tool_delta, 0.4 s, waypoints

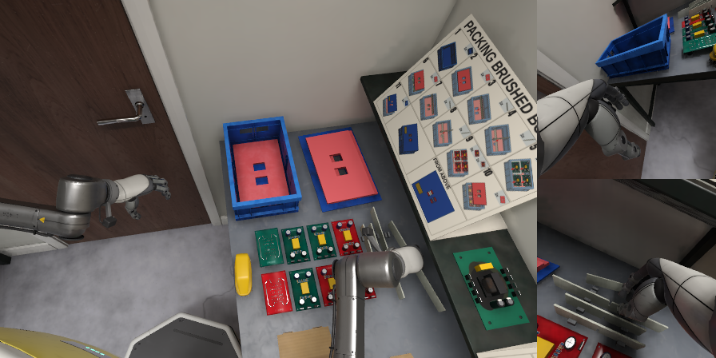R 355 904 253, 3 97 25, 99 -6 15, 10, tips 16 37 134, 25 63 136, 7 64 136, -11 44 72. L -332 866 387, 4 100 -4, -68 0 -74, 81, tips 11 -3 134, 25 -99 135, 7 -100 135, -12 -100 131. Base. Camera 1766, 0 88 48, 100 0 0

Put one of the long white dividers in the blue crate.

R499501500499500501499t500500500i500500500m500500500r501500500 L500500500500500500501t500501500i500500500m500500500r500500500 B500500500
